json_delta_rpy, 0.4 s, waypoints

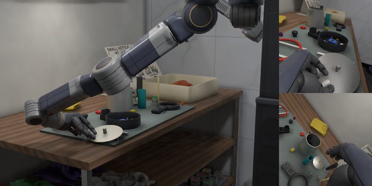R 439 -299 331, 0 0 -100, 92 39 0, 96, tips 15 -12 123, 21 106 124, 4 106 125, -13 107 122, -28 104 102. L 459 245 32, -59 -47 -66, -54 83 -11, 12, tips 15 -27 124, 15 -65 125, 6 -44 74, -10 -40 66, -22 -39 60. Base. Camera -445 1311 456, 54 -82 -20, -83 -55 -1

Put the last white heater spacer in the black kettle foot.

{"right": {"position": {"x": -0.4, "y": 0.5, "z": 0.2}, "thumb": {"thumb_x": -0.1, "thumb_y": 0.0, "thumb_z": 0.0}}, "left": {"position": {"x": 2.5, "y": 2.6, "z": -0.2}, "rotation": {"roll": 1.0, "pitch": 2.2, "yaw": 9.1}, "grip": 0.13, "thumb": {"thumb_x": 0.1, "thumb_y": 0.0, "thumb_z": 0.0}, "index": {"index_x": -1.0, "index_y": -0.9, "index_z": 1.0}, "middle": {"middle_x": -0.1, "middle_y": 0.1, "middle_z": 0.3}, "ring": {"ring_x": 0.0, "ring_y": 0.0, "ring_z": 0.3}, "little": {"little_x": 0.2, "little_y": 0.0, "little_z": 0.3}}}
